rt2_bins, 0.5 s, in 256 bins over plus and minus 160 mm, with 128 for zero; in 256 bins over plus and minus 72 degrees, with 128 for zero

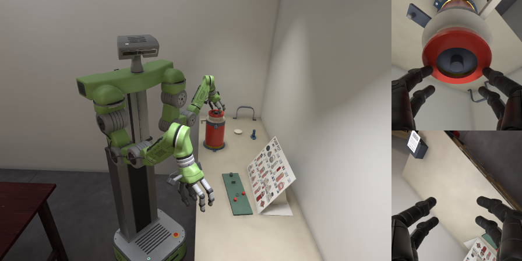R 640 -223 427, 41 -2 -91, -91 7 -41, 64, tips 19 -40 146, 18 40 146, -18 40 146, -18 -40 146. L 52 673 307, 10 40 -91, -97 25 1, 78, tips 18 48 147, 18 -46 147, -18 -45 147, -18 46 147. Base. Camera 1053 -722 1086, -57 66 -49, 75 67 2

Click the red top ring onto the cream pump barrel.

0 128 128 128 128 128 128 125 128 128 128 128 128 128 128 128 128 128 128 128 128 128 123 128 128 128 100 128 128 128 128 118 129 128 118 129 128 137 129 128 128 128
